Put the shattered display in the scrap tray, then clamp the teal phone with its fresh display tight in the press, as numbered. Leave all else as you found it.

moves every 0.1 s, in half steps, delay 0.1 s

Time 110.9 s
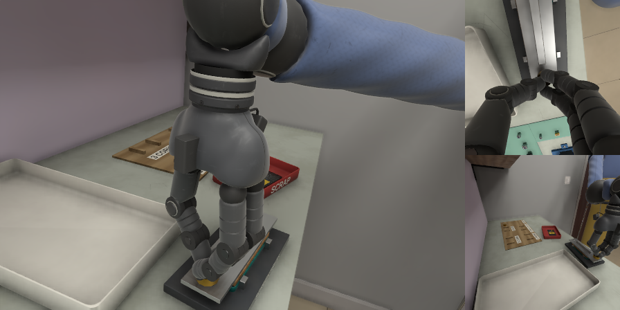C522 R503559317501600500578499438000t500493676i515506678m485506678e616506368

R504516500502524499500t500505498i500496498m500496498
R504516500502550499500t500510496i500491497m500492497
R505516501500576500500t500513494i500490496m500490496
R508514502500592500500
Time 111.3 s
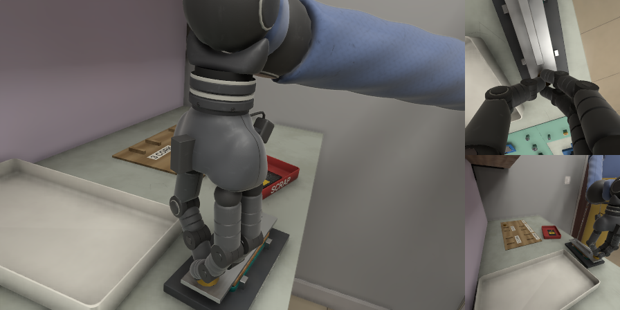C522 R503559317501600500565500424000t500494675i515505677m485506677e616506369

R508514502500600500500t500510496i500492497m500492497
R509514499500600500500t500509496i500493497m500493497
R509514499500602500500
R508514498502602499500
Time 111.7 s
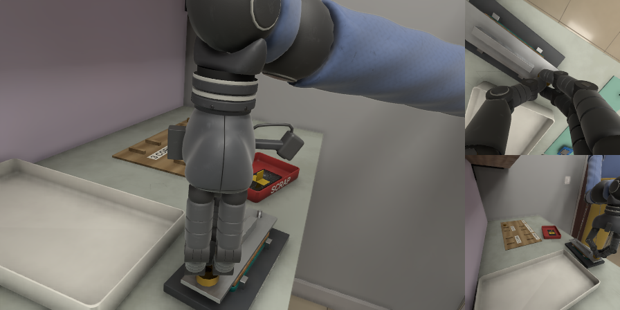C522 R504559318500600500501500400000t500495675i515504677m485505677e619510372

R508514498502600499500
R509514495500600500500
R509514495500602500500
R506514494500602500500i500493497m500493497
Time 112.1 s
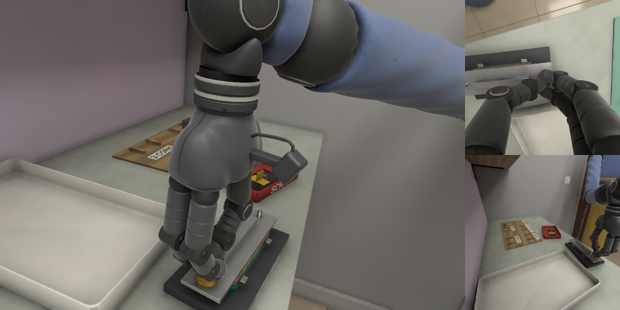C522 R504560318501600501432501426000t500495675i515504677m485505677e619511374

R506514494501602502500t500510496
R506514494501602502500i500492497
R503514493500600500500
R503514493500600500500i500493497
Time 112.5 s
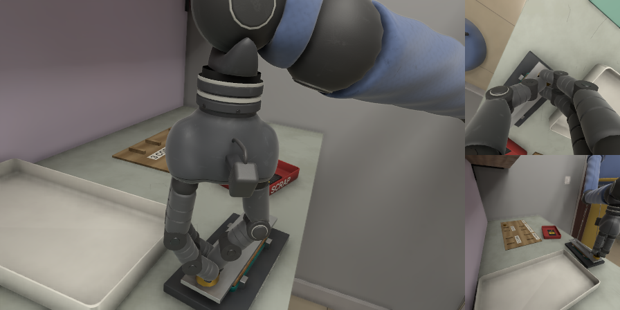C522 R505560317501600501400501493000t500495675i515504677m485505677e618510376

R502514492501600502500t500509496
R500514493501602502500e479482489
R500514496501602502500t500509496
R500514496501602502500t500510496i500492497m500492497
